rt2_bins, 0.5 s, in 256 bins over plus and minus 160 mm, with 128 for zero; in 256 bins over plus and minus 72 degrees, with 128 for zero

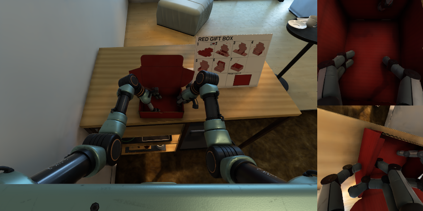R 561 -116 870, 13 36 -92, -32 90 31, 0, tips 0 -27 138, 12 0 142, -12 -23 89. L 573 3 842, 6 -57 -82, -100 1 -7, 67, tips 0 38 145, 12 -44 147, -12 -48 146. Base. Head 0 57. Camera 114 0 1533, 54 0 -84, 0 -100 0

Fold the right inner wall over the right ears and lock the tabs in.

0 128 128 123 130 128 128 255 128 128 128 128 128 128 128 132 132 128 128 128 128 128 128 112 128 128 128 128 128 128 128 128 128 128 128 128 128 128
